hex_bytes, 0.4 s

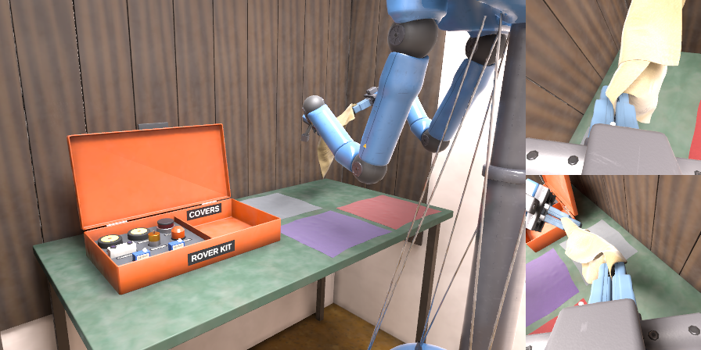R 390 114 1633, -87 46 -16, -18 0 98, 5. L 220 189 1514, 21 47 86, 76 47 -44, 6. Base. Camera 492, 0 24 97, 100 -1 0

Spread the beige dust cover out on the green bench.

69473980A80E8267F2FFFAB26C55FF9B65EBA00FFF800800800
